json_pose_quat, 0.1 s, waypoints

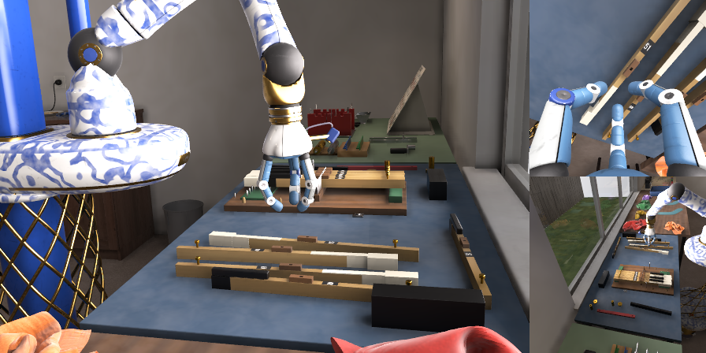R 496 -118 859, 2 1 -100, -1 -100 -1, 34, tips 0 -25 147, 21 13 147, -21 12 147. Base. Camera 684 -1070 1137, -23 94 -23, 97 23 -5
{"arm": {"position": [0.496, -0.118, 0.859], "rotation": [0.005, -1.000, 0.005, -0.011], "gripper": 0.034, "thumb": [0.000, -0.025, 0.147], "index": [0.021, 0.013, 0.147], "middle": [-0.021, 0.012, 0.147]}, "base": [0.000, 0.000, 0.000]}

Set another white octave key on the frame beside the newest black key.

{"arm": {"position": [0.478, -0.228, 0.858], "rotation": [0.019, -0.999, 0.009, -0.037], "gripper": 0.033, "thumb": [0.000, -0.025, 0.146], "index": [0.021, 0.012, 0.146], "middle": [-0.020, 0.012, 0.146]}, "base": [-0.001, 0.000, 0.000]}
